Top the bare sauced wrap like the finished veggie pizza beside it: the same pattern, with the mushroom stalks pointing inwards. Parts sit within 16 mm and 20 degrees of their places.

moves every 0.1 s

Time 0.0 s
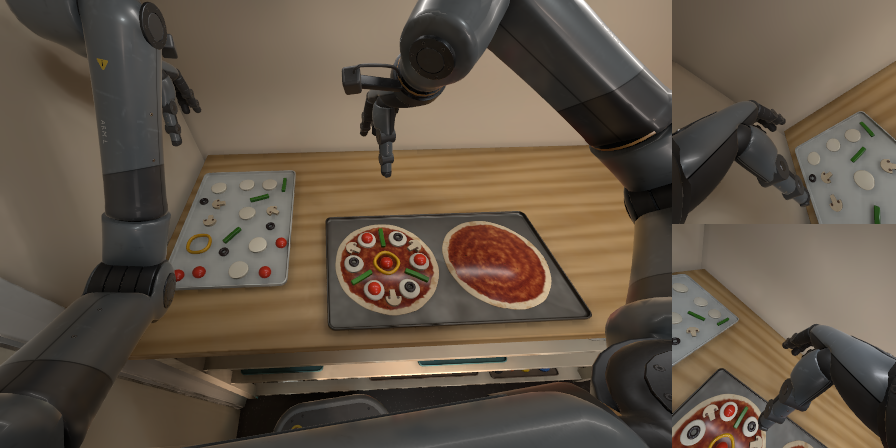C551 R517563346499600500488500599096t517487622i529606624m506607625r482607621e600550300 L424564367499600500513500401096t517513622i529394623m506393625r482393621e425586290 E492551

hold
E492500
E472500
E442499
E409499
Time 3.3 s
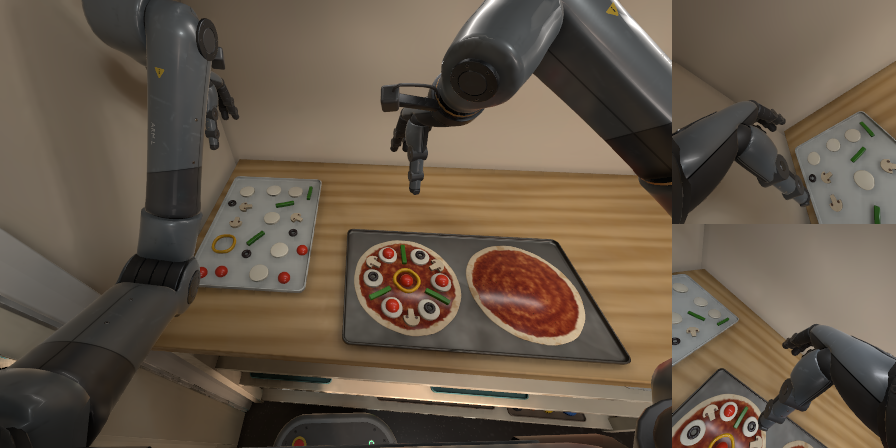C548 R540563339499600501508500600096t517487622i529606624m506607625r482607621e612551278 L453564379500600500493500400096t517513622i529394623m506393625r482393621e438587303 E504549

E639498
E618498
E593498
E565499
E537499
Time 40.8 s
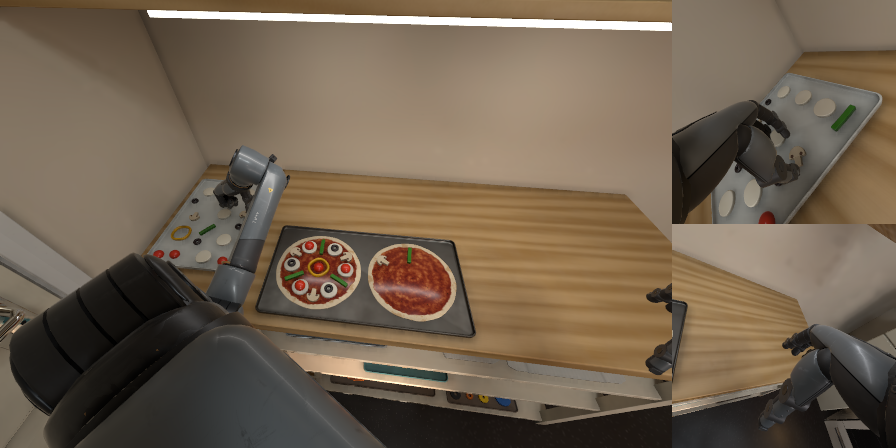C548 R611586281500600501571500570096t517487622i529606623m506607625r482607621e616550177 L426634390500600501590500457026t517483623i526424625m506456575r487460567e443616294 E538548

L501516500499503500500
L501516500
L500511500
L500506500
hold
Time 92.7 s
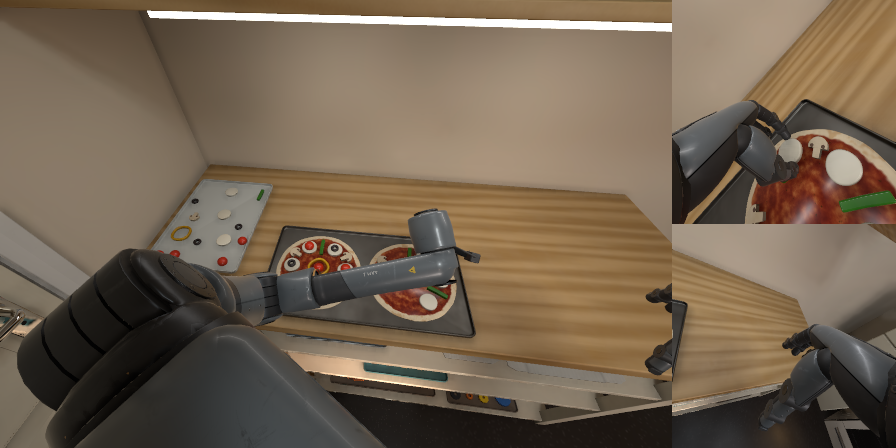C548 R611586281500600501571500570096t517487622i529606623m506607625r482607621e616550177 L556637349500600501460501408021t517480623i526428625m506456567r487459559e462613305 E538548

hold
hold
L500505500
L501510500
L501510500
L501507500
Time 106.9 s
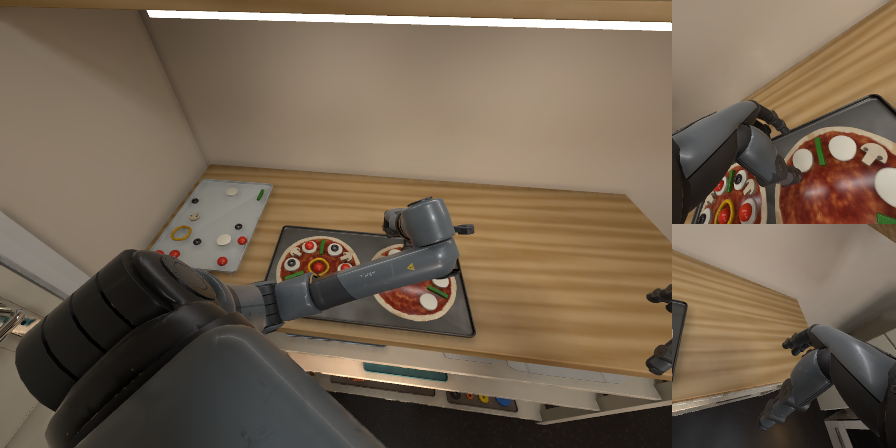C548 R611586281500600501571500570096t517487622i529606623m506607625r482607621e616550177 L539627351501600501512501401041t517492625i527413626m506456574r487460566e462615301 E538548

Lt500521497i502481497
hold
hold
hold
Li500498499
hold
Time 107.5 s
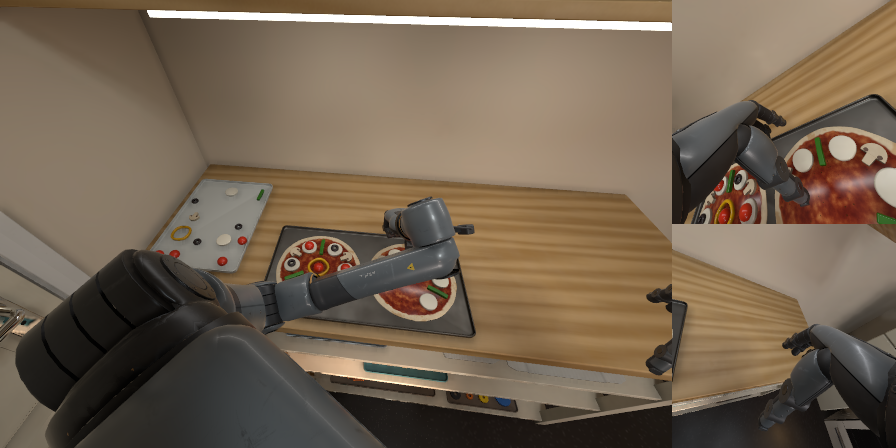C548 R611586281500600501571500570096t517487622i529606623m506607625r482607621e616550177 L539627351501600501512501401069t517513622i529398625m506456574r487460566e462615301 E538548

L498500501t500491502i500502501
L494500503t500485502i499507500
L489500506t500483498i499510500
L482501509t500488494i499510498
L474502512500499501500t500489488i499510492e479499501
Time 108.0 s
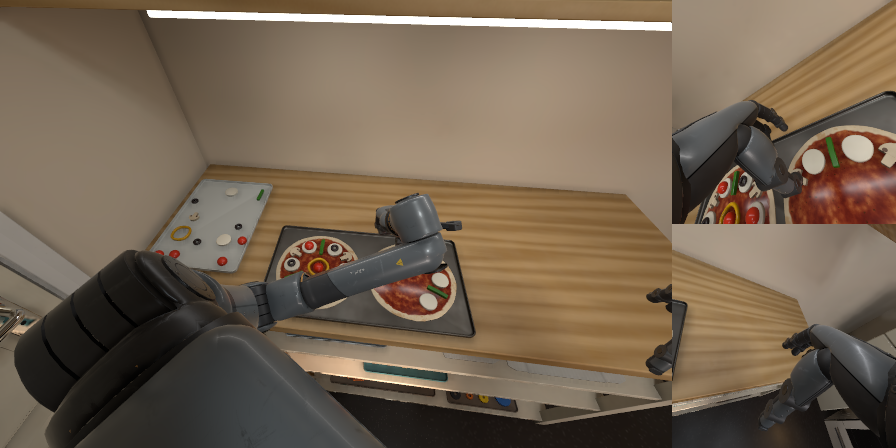C548 R611586281500600501571500570096t517487622i529606623m506607625r482607621e616550177 L533628354500600501512501401044t517494620i527411624m506456574r487460566e458615301 E538548

L466502516t500489486i499511486
L458503519500499500500t500489490i499511486
L450503520500499500500t500490495i499510491
L443504521500498500500t500497499i500499500
L439504520t501497499i500503498m500500499r500500499e455493486
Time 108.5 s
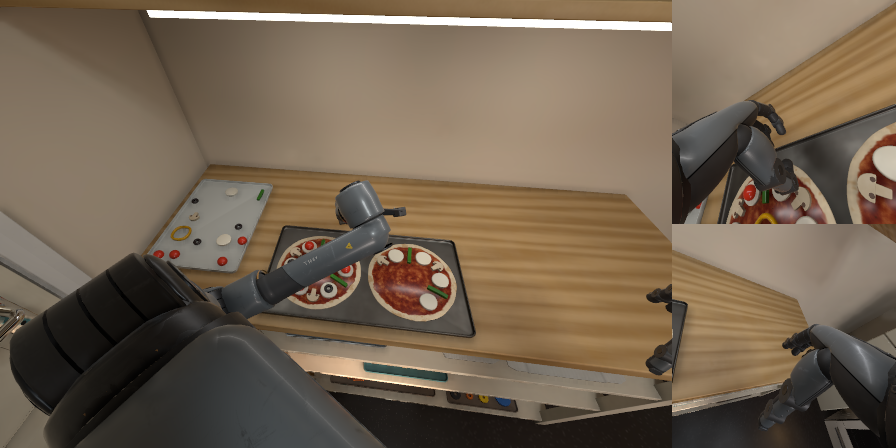C548 R611586281500600501571500570096t517487622i529606623m506607625r482607621e616550177 L507629365500600500514500401024t517480608i527423611m506456574r487460566e440614297 E538548

L438504518500498500500t500499500i499504499m500500501r500500501e455490483
L436504516t500497500i500502498
L435504513500498501500i500504500m500500501r500500501
L435504510t500500499i500502499m500500499r500500499
L435504508501498500500m500500497r500500497
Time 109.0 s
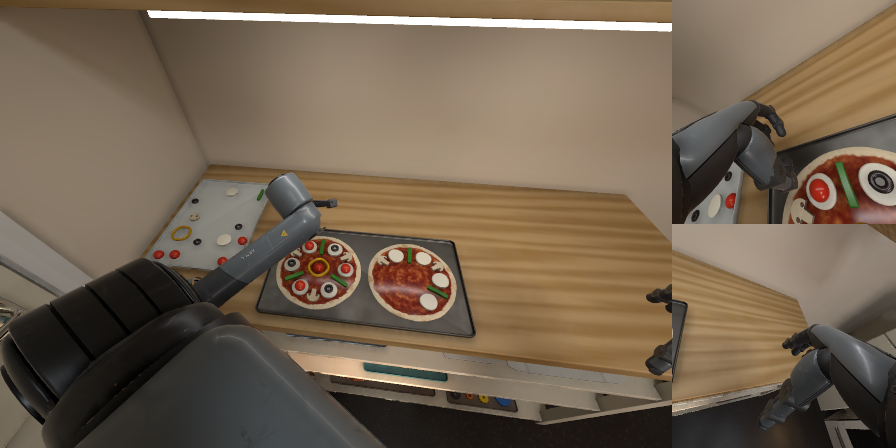C548 R611586281500600501571500570096t517487622i529606623m506607625r482607621e616550177 L471631372500600500517500401019t517478607i526429608m506456575r487460567e418609285 E538548

L435504505500498500500t500502500i500501500m500501500r500500499
L435505501500498501500t500499500i500502500m500500499r500500499e474485469
L434505498500498501500i500501501m500500502r500500502e476484468
L434505496i500501500m500499500r500500501e481484468
L435505493500498500500t500498500i500502500m500500498r500500498e485485468
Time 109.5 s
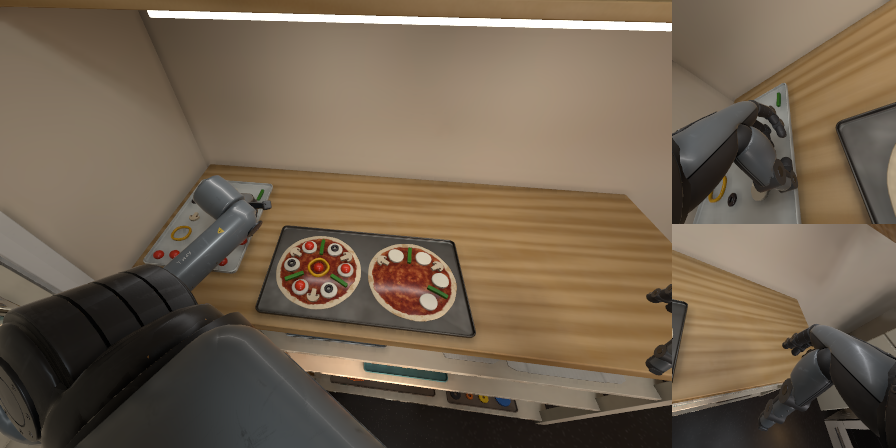C548 R611586281500600501571500570096t517487622i529606623m506607625r482607621e616550177 L436634372500600500519500402018t517478607i526430609m506456574r487460566e405601267 E538548

L436505491t500500501i500500501m500500501r500500501e487485470
L440505490500498501500i500499500r500500501e490486473
L445505489500498501500i500499500m500500502e492487476
L455505489e494488480
L463505489500499500500t500500499
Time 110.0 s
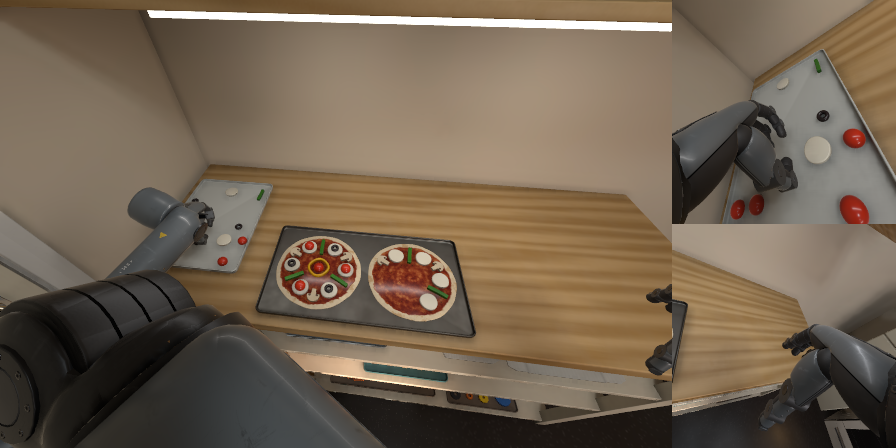C548 R611586281500600501571500570096t517487622i529606623m506607625r482607621e616550177 L406636366500600500522500402018t517478608i526430609m506456575r487460567e399593253 E538548

L472504492
L480504494
L488505496500499501500
L495504499
L500502500
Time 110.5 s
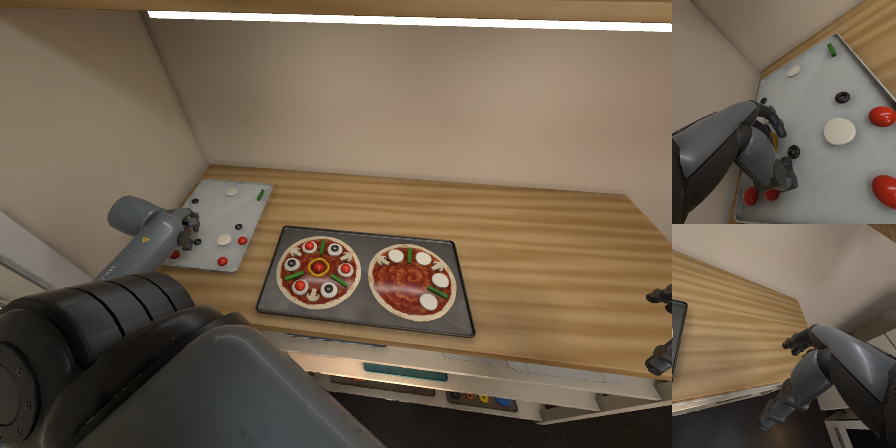C548 R611586281500600501571500570096t517487622i529606623m506607625r482607621e616550177 L398639364500600500523500403018t517477607i526430609m506456575r487460567e399591250 E538548

L501501500
hold
hold
L501506500
L503513500
L502514500
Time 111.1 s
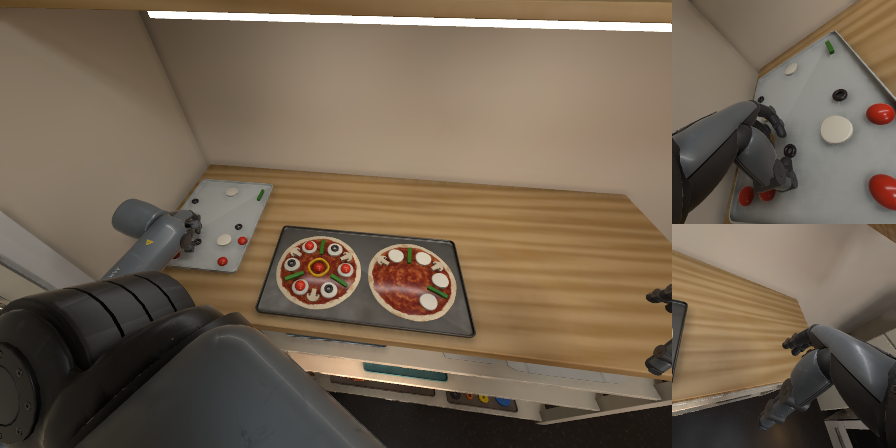C548 R611586281500600501571500570096t517487622i529606623m506607625r482607621e616550177 L399642364500600500523500403018t517477607i526430609m506456575r487460567e400593250 E538548

L500511500
L500508500
L500506500
hold
Lt500500501
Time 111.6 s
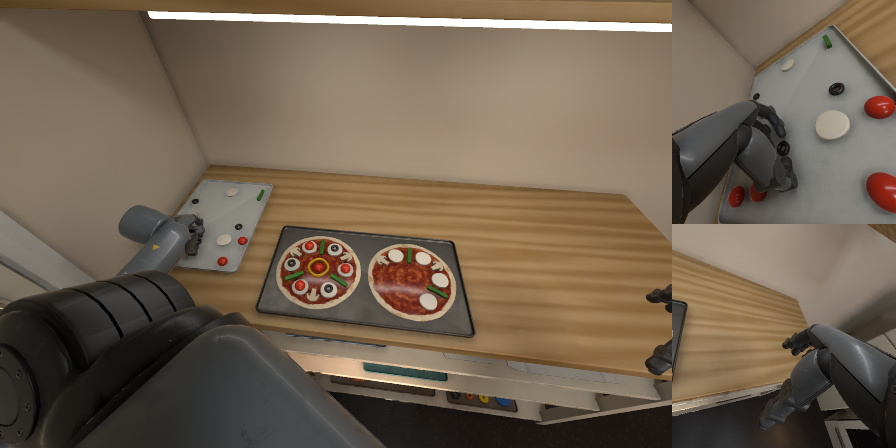C548 R611586281500600501571500570096t517487622i529606623m506607625r482607621e616550177 L399645364499600500523501403018t517477607i526430608m506456575r487460567e401594250 E538548

hold
Li500499501
Lt500498501i500502501
Lt500495501i500504501
L500502500
Li500505500
Lt500498500i499505500
Li500505500
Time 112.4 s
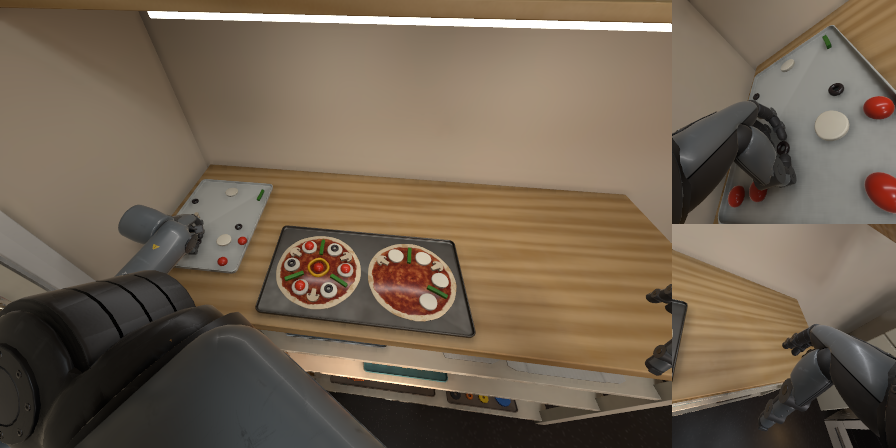C548 R611586281500600501571500570096t517487622i529606623m506607625r482607621e616550177 L399645364500600500523500403010t517472608i525436609m506456575r487460567e401594250 E538548

Lt500498500i500505500
Lt500502500i500500501
Lt500500499i500501499m500500498r500500498
Lm500500497r500500497
Lt500497500i500502500
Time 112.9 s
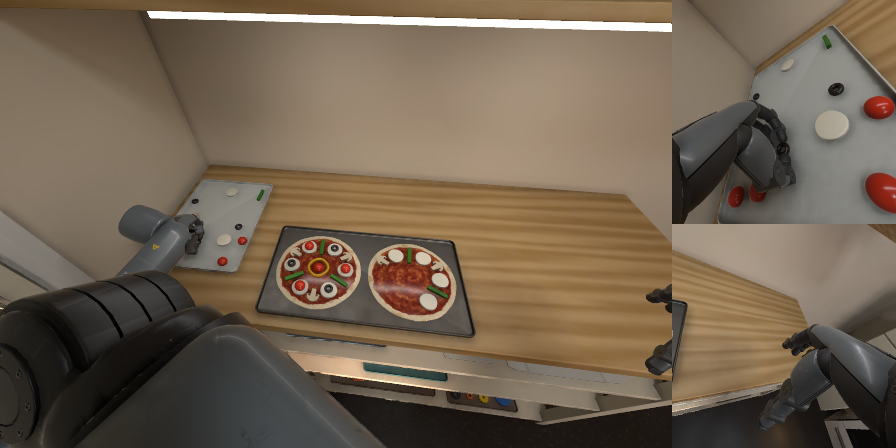C548 R611586281500600501571500570096t517487622i529606623m506607625r482607621e616550177 L399645364499600500523500403009t517473607i525439608m506456573r487460565e401594250 E538548

Lm500500497r500500497
hold
Lm500500497r500499498
L499499500
L499495500
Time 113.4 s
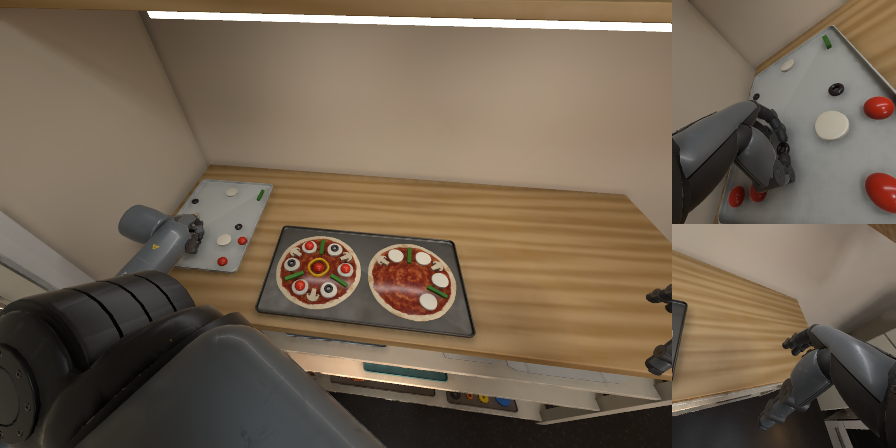C548 R611586281500600501571500570096t517487622i529606623m506607625r482607621e616550177 L399645364500600500523500403007t517471607i525439609m506456569r487459562e401594250 E538548

L500491500
L501489500t501498499i500503499
L507487501500501500500
L515485504500503500500
L525487507500504500500
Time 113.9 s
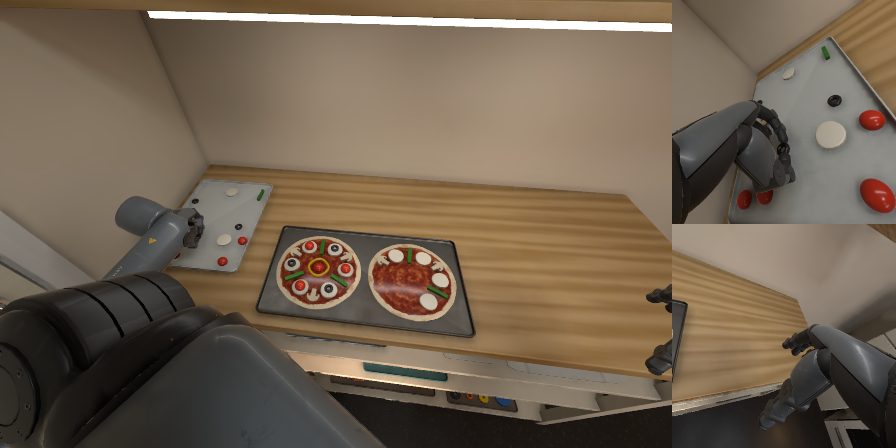C548 R611586281500600501571500570096t517487622i529606623m506607625r482607621e616550177 L402638365499600500521500402007t517471607i525439609m506456569r487459562e399592251 E538548

L536490509500505500500
L547493511500506500500e500505517
L554496511500507499500
L560498510500507499500
L563499509500507500500
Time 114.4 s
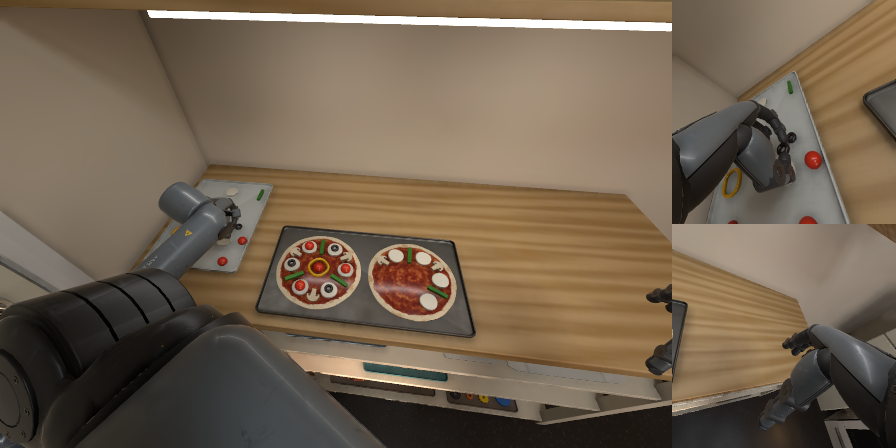C548 R611586281500600501571500570096t517487622i529606623m506607625r482607621e616550177 L428635370500600500510500401007t517471607i525440609m506456569r487459562e401596260 E538548

L564499508500508500500
L564499506500508500500
L564500503500508500500
L564500500500508499500e515510531
L564500498500508499500
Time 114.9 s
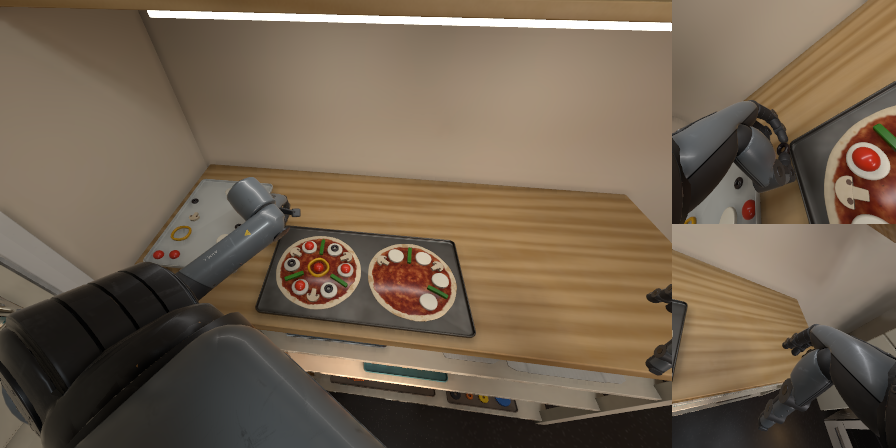C548 R611586281500600501571500570096t517487622i529606623m506607625r482607621e616550177 L464635372499600500495500400007t517471607i525440609m506456569r487459562e408603277 E538548

L564500497500508500500
L564500495500508500500
L564499492500508499500
L564499489500508499500
L563499488500508499500
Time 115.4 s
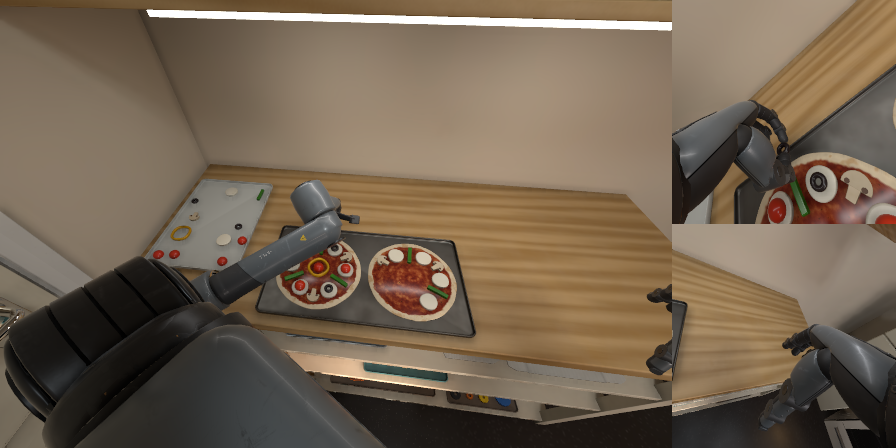C548 R611586281500600501571500570096t517487622i529606623m506607625r482607621e616550177 L499635369499600500481500402007t517471607i525440609m506456569r487459562e423609292 E538548

L562500486500508499500
L562500483500508500500
L561499481500508500500e538504518
L560499480500508499500e538502516
L556501480500507499500
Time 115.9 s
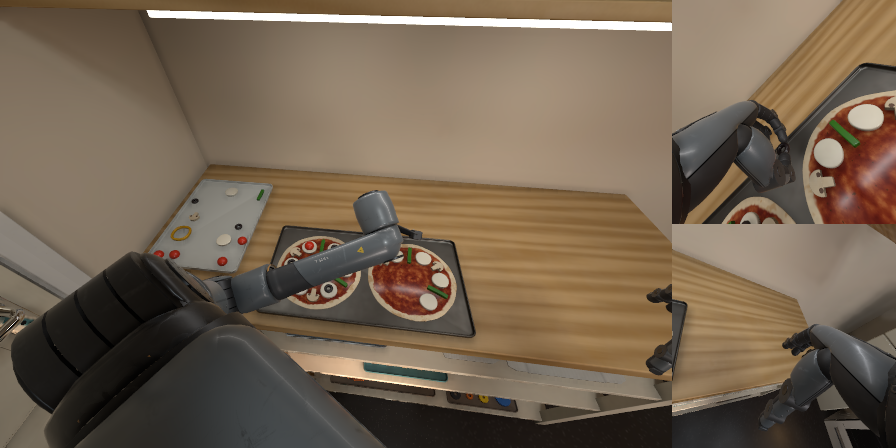C548 R611586281500600501571500570096t517487622i529606623m506607625r482607621e616550177 L532635360499600501467500406007t517471607i525440609m506456569r487459562e444613303 E538548

L550502480500507499500
L542503482500506500500
L535504485500505500500
L526505488500504499500
L518506491500503499500
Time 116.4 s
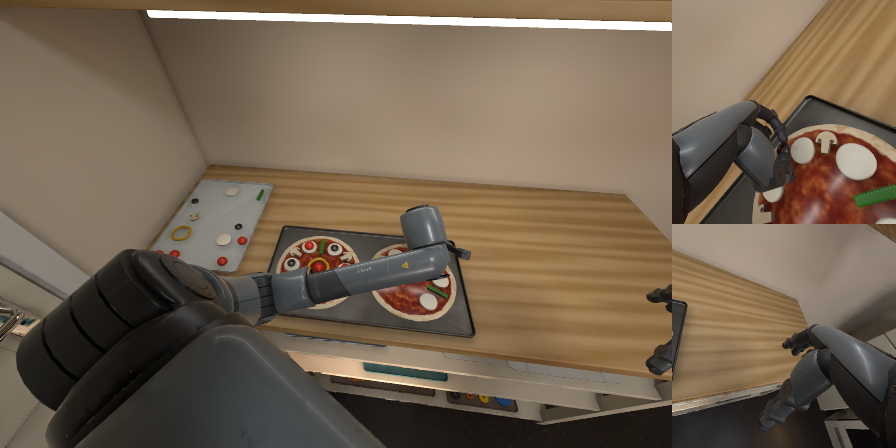C548 R611586281500600501571500570096t517487622i529606623m506607625r482607621e616550177 L554637351499600501457500410007t517471607i525440609m506456569r487459562e460613305 E538548

L509506495
L503505499
L500504500
hold
hold
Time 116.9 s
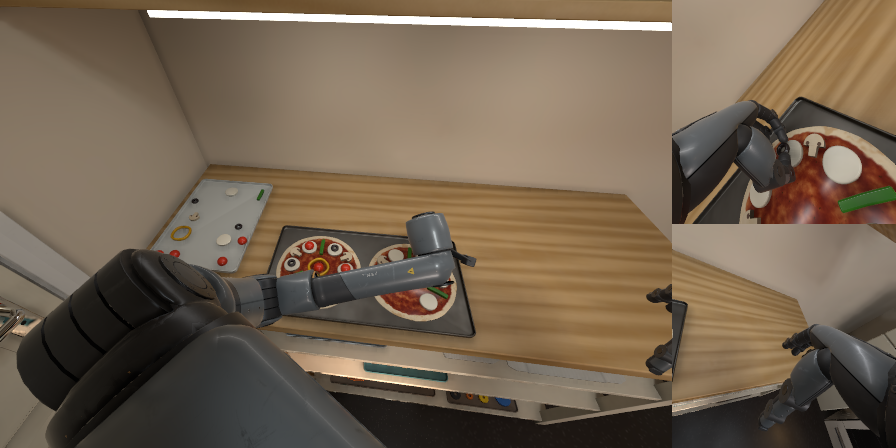C548 R611586281500600501571500570096t517487622i529606623m506607625r482607621e616550177 L557640350499600501456500410007t517471607i525440609m506456569r487459562e461614304 E538548

hold
L500504499500501500500
L501508499
L500508499
L500506500
L500504500
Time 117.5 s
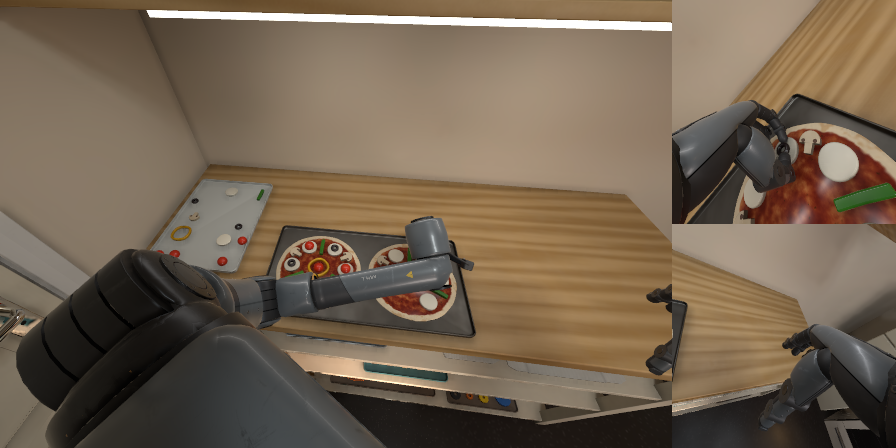C548 R611586281500600501571500570096t517487622i529606623m506607625r482607621e616550177 L557643349499600501455500411007t517471607i525440609m506456569r487459562e461614304 E538548

hold
hold
L500501500t500499500
Li500501500
L500500500t500501500i500499500
L499499500t500502500i500498500
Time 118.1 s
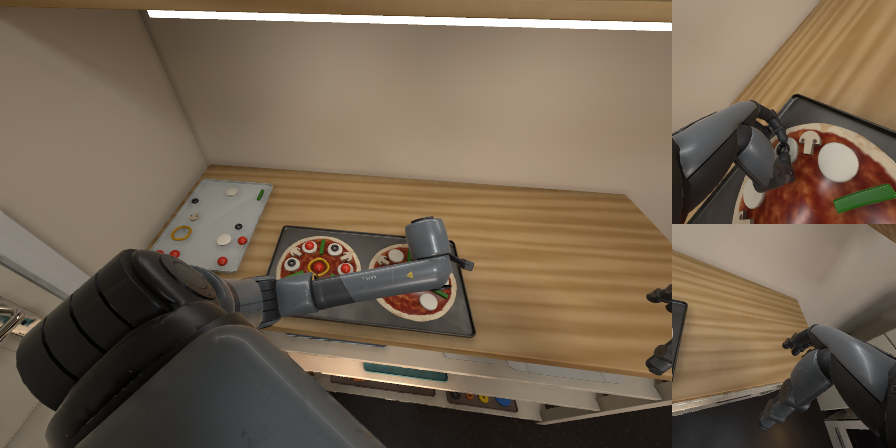C548 R611586281500600501571500570096t517487622i529606623m506607625r482607621e616550177 L557643350499600501455501411007t517471607i525439609m506456569r487459562e461614304 E538548

L499497500t500503500i500498500
L500494500t500503501i500497500
L500490500t500505500i501493500m500500501r500500501
L499487500i501493500m500500503r500501503
L497487501t500502500m500500504r500501504e499497505
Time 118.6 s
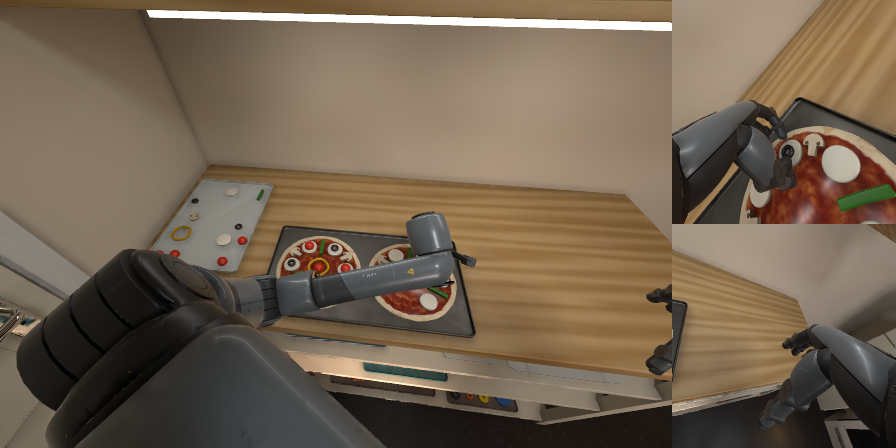C548 R611586281500600501571500570096t517487622i529606623m506607625r482607621e616550177 L557639349499600501455500411016t517477607i526432609m506456570r487459563e461614304 E538548

L494490502500499500500m500500504e496497505
L486493505m500500503r500500502
L476496508500498500500
L466497511501497501500r500500501
L458498513501497502500
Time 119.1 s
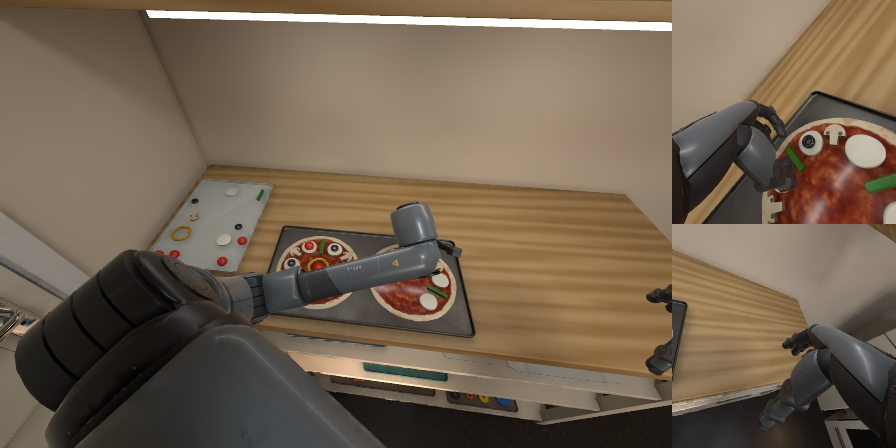C548 R611586281500600501571500570096t517487622i529606623m506607625r482607621e616550177 L547635353499600501458501409018t517477608i526430609m506456574r487460566e454613304 E538548

L450499517501497502500
L444500519501496501500
L440501519501496501500e454492489
L438501520501496502500e455489488
L438500520501495502500e458488486
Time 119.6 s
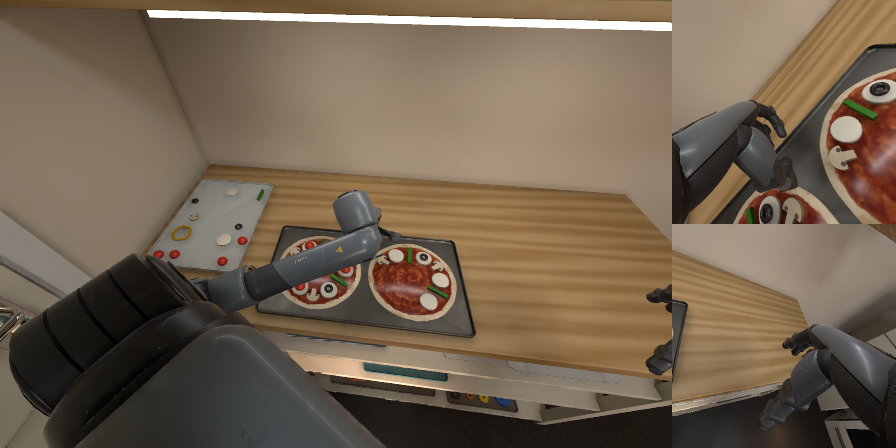C548 R611586281500600501571500570096t517487622i529606623m506607625r482607621e616550177 L516635363496600503464502407018t517477608i526430609m506456575r487460567e431610299 E538548

L438500520501495502500e461486483
L438501520501495503500
L439501520501496503500
L438501520501496502500
L438500520502495502500
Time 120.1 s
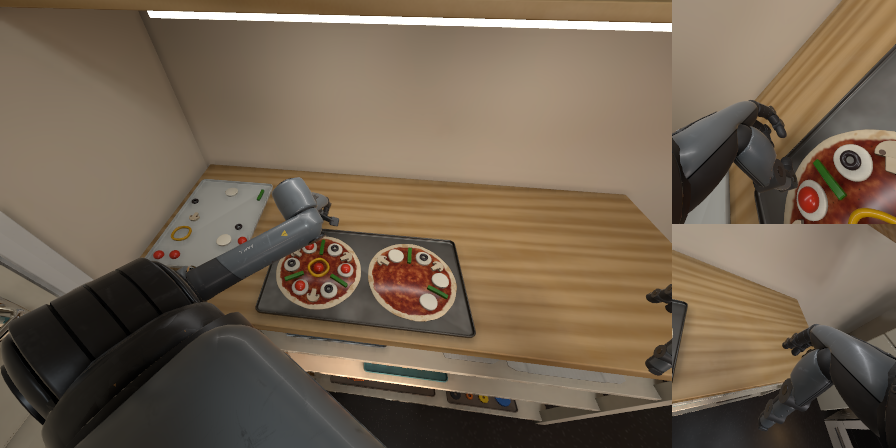C548 R611586281500600501571500570096t517487622i529606623m506607625r482607621e616550177 L482635374493600504472502404018t517477608i526430609m506456575r487460567e412602289 E538548

L438500520502495502500
L438500520501495502500
L438501520501495503500e482484489
L438501520501496503500
L438501520501496502500
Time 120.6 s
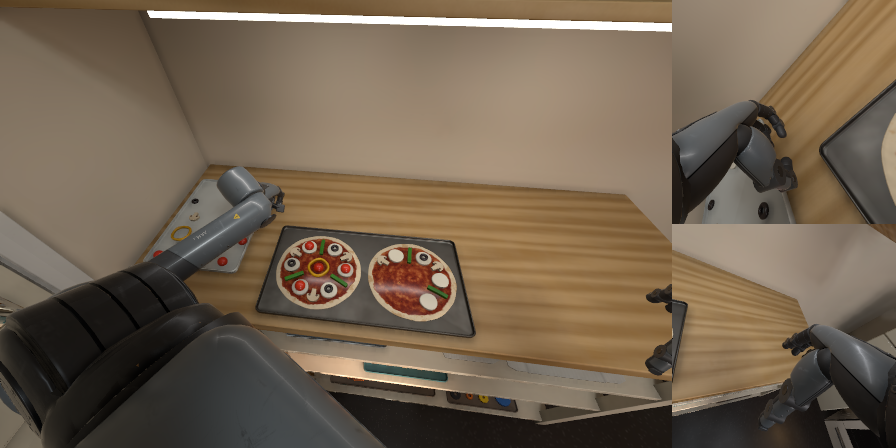C548 R611586281500600501571500570096t517487622i529606623m506607625r482607621e616550177 L448635385488599506480503402018t517477608i526430609m506456575r487460567e401594281 E538548

L438501520501495502500
L438500520501495502500
L439500520501496502500
L439501520501496503500
L439501520501495503500
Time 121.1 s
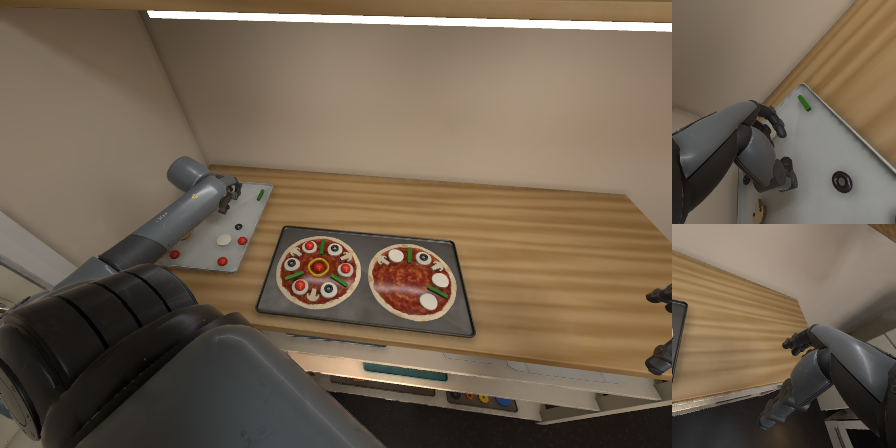C548 R611586281500600501571500570096t517487622i529606623m506607625r482607621e616550177 L414635396485599506488504401018t517477608i526430609m506456575r487460567e397589281 E538548

L442501518501495502500
L448501517501496502500e497489513
L456502515501497502500
L463503512501498502500
L472505509501498501500
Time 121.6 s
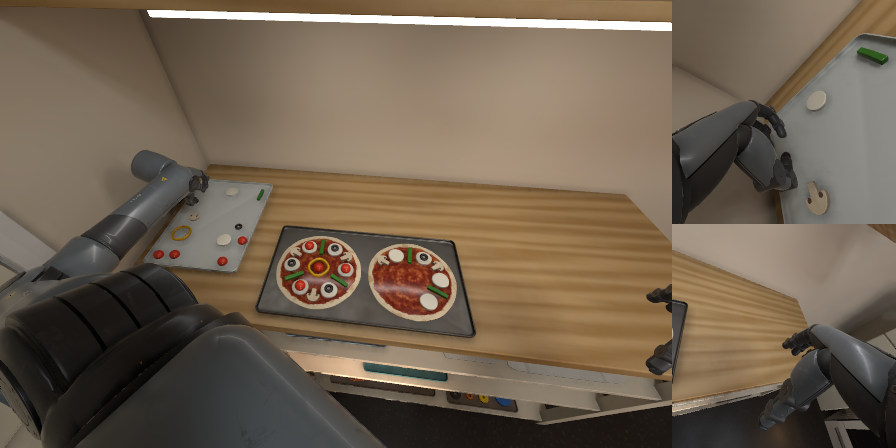C548 R611586281500600501571500570096t517487622i529606623m506607625r482607621e616550177 L387635405481598506495505400018t517477608i526430609m506456575r487460567e396583288 E538548

L480505506500498501500
L489505503
L496505501
hold
L501501500
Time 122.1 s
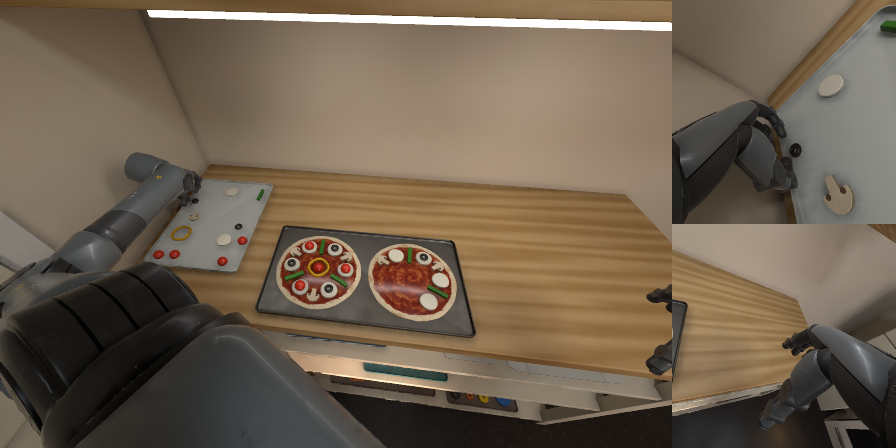C548 R611586281500600501571500570096t517487622i529606623m506607625r482607621e616550177 L381638407481598506496505400018t517477608i526430609m506456575r487460567e397583291 E538548

hold
hold
L501508500
L502516500
L501516500
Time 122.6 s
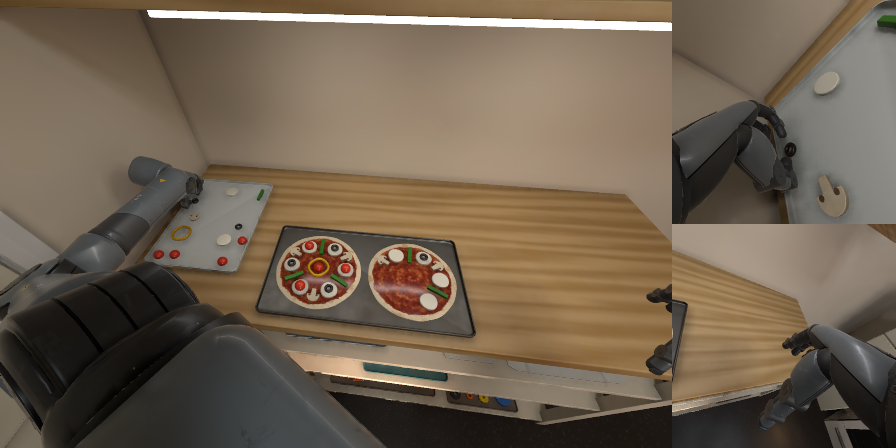C548 R611586281500600501571500570096t517487622i529606623m506607625r482607621e616550177 L381641407481598506496505400018t517477608i526430609m506456575r487460567e398585292 E538548

L500511500
L500505500
L500505499
hold
hold
L499503499t501496501i500504501
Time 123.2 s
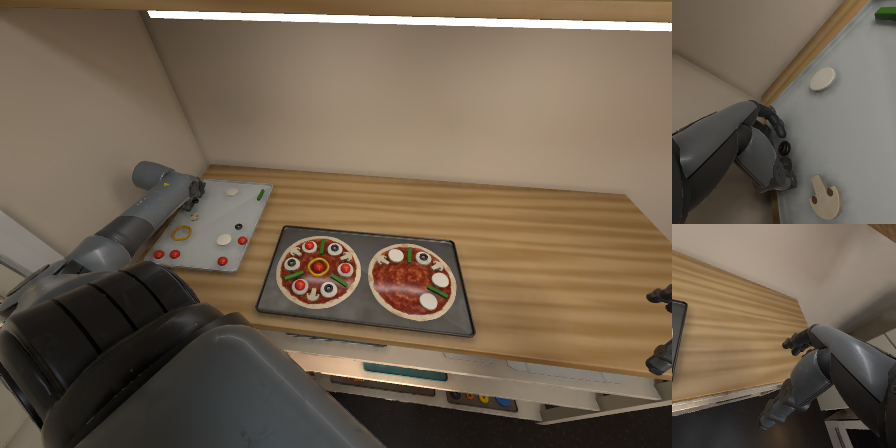C548 R611586281500600501571500570096t517487622i529606623m506607625r482607621e616550177 L381643407480598506496506400017t517477607i526431609m506456575r487460567e399586292 E538548

L499502499
Li500505500
L499502500t500497500i499505500
Li499505500
Lt500498500i500505500
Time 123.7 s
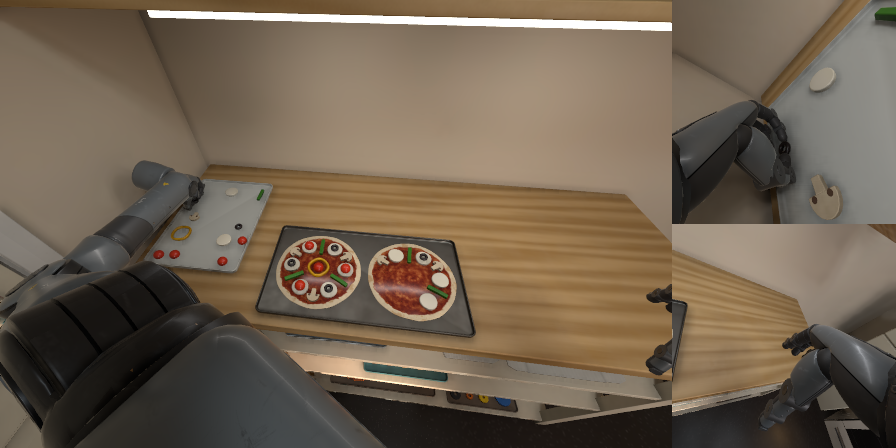C548 R611586281500600501571500570096t517487622i529606623m506607625r482607621e616550177 L381643407481598506496506400009t517472608i525438609m506456575r487460567e399586292 E538548

Lt500502500i500501500
Lt501500499i500501499m500500499r500500499
Lm500500497r500500497
Lt501498500i500502500
Lt500498500m500500497r500500497
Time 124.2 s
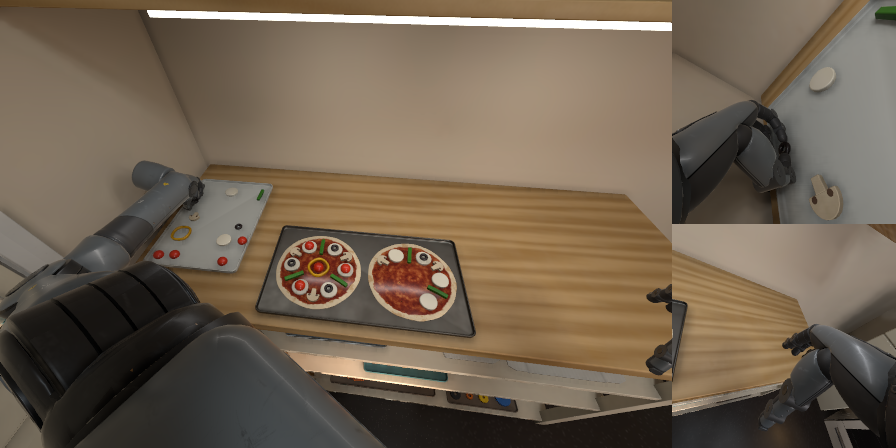C548 R611586281500600501571500570096t517487622i529606623m506607625r482607621e616550177 L381643407481598506496506400008t517472607i525439608m506456572r487460564e399586292 E538548

hold
Lt500498500m500500498r500499498
L500498500
L500495499
L499491500i500503499m500500499
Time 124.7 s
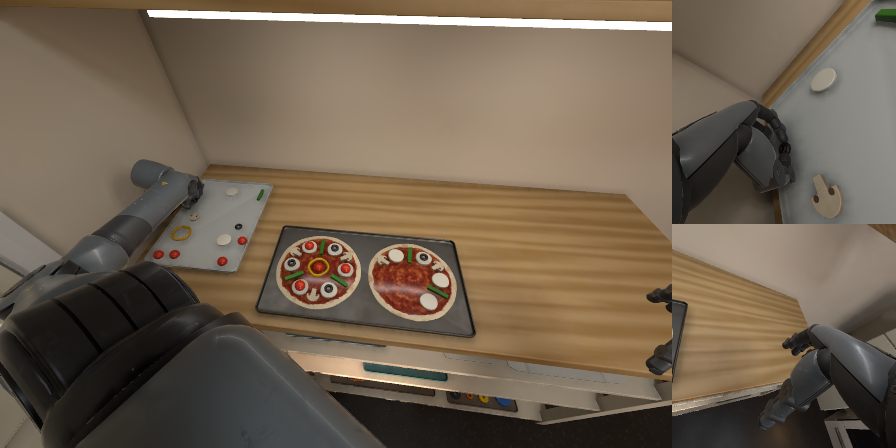C548 R611586281500600501571500570096t517487622i529606623m506607625r482607621e616550177 L381642407480598506496505400008t517472608i525439609m506456570r487459562e399585291 E538548

L501488500
L509486498501502501500
L517487496501505501500
L529489494500508500500
L539492492499511499500
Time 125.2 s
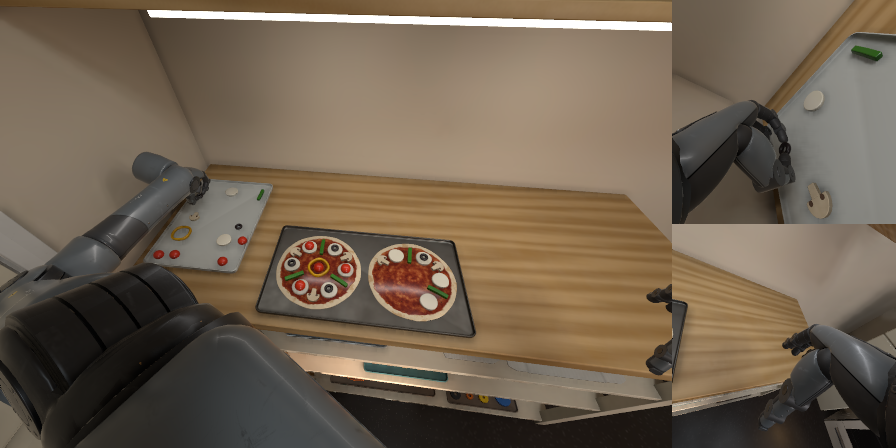C548 R611586281500600501571500570096t517487622i529606623m506607625r482607621e616550177 L391636405480598508487506401007t517472608i525440609m506456569r487459562e397584288 E538548

L549495490500513499500
L556497487500514500500
L561499484500516500500
L562499483500517500500e497498494
L563499482500517499500
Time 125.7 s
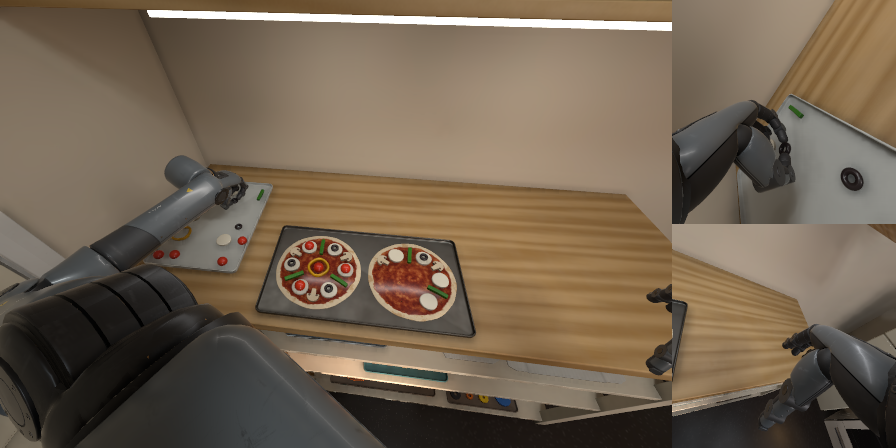C548 R611586281500600501571500570096t517487622i529606623m506607625r482607621e616550177 L423635397483598514459506409007t517472608i525440609m506456569r487459562e395584283 E538548

L563500480499516499500
L562500478499516499500
L561500477500517500500
L561500476500517500500
L561500475500517499500
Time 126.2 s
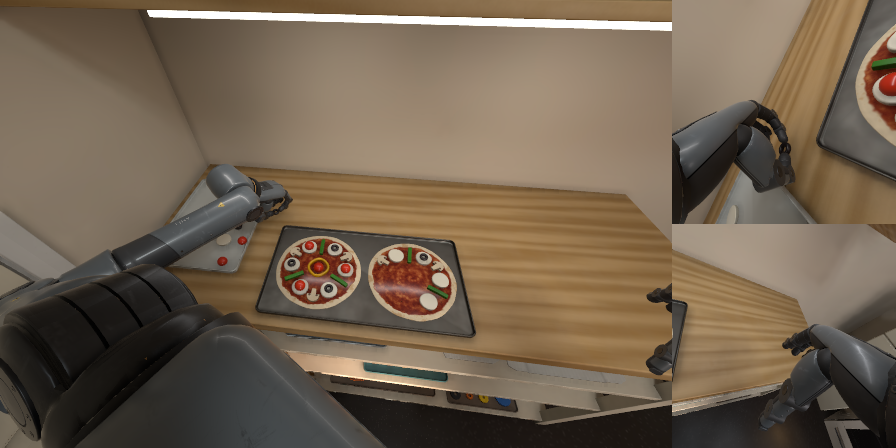C548 R611586281500600501571500570096t517487622i529606623m506607625r482607621e616550177 L457635385488598518433505426007t517472608i525440609m506456569r487459562e396585284 E538548

L560499474500517499500
L558499472500517499500
L558500470499517499500
L558500469499516500500
L557499468500516500500
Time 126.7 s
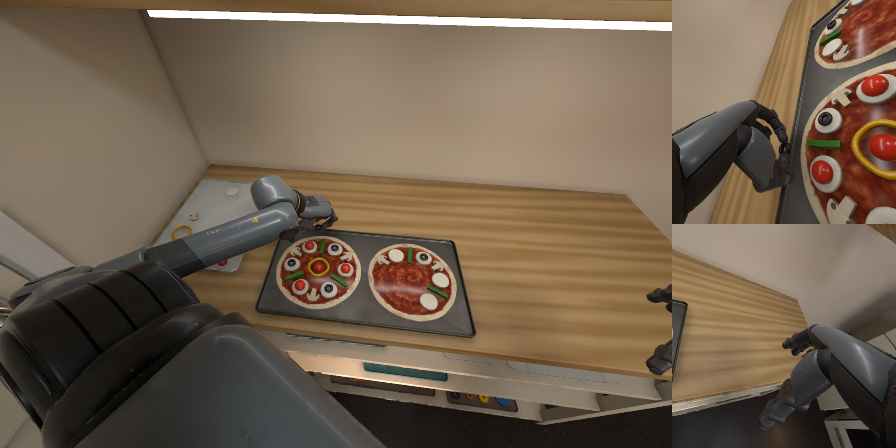C548 R611586281500600501571500570096t517487622i529606623m506607625r482607621e616550177 L489635369494598520413505450007t517472608i525440609m506456569r487459562e400588291 E538548

L557499467500517499500
L555500465499517499500
L554500464499517499500
L554499463500517499500
L554499462500517499500
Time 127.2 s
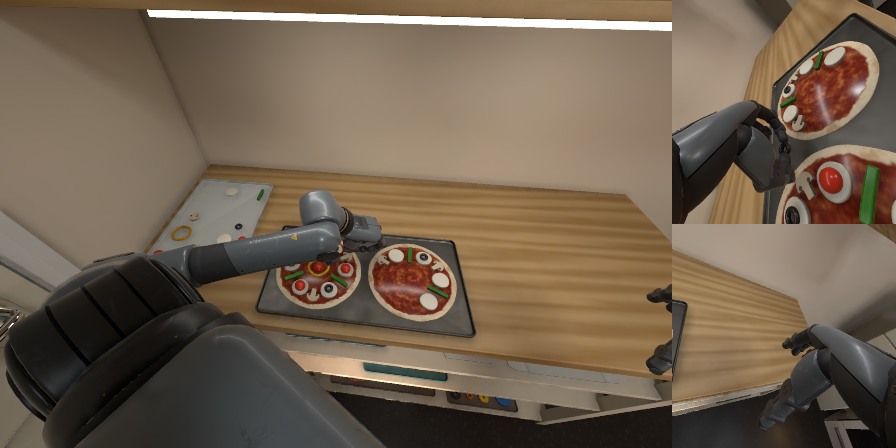C548 R611586281500600501571500570096t517487622i529606623m506607625r482607621e616550177 L520635349501598521402505480007t517472608i525440609m506456569r487459562e411593302 E538548

L553499460499517499500
L551500459500516500500
L547500460500515500500
L542501464499515499500
L535502469499513499500
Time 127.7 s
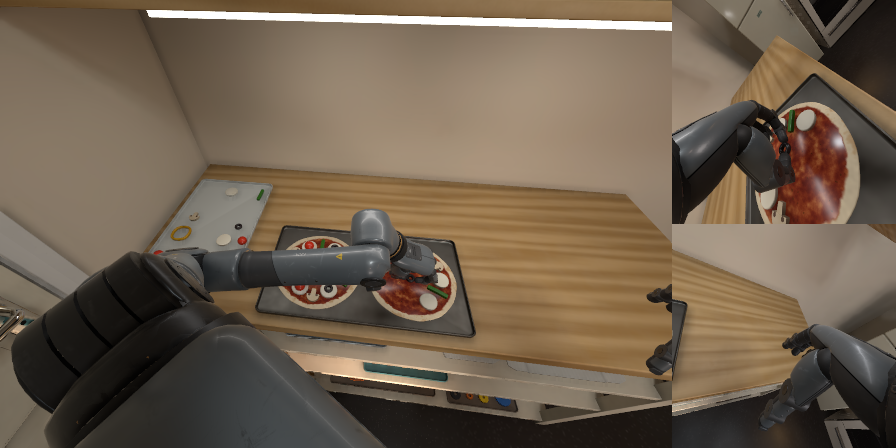C548 R611586281500600501571500570096t517487622i529606623m506607625r482607621e616550177 L545636328507598520401505509007t517472608i525440609m506456569r487459562e429601311 E538548

L529503473500510499500
L522504479500507500500
L515505485500506500500
L508506492499504499500
L503505497499502499500
